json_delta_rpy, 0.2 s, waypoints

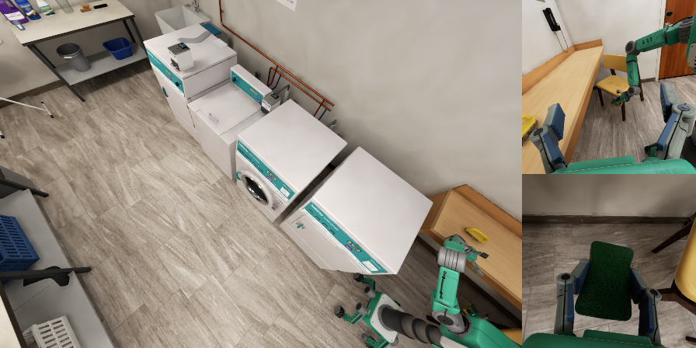R 479 -383 645, 72 -25 -64, -33 -94 0, 53. L 441 186 1181, 3 -99 -15, -100 -3 2, 116. Base. Camera -586 1343 2276, 38 23 -90, 68 -72 11

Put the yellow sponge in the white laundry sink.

{"right": {"position": {"x": -0.2, "y": -0.2, "z": 0.0}}, "left": {"position": {"x": -0.4, "y": -0.4, "z": 0.1}, "rotation": {"roll": -0.1, "pitch": 0.0, "yaw": 0.0}}, "base": {"forward": -44.4, "left": 38.7, "turn_left": 1.7}}
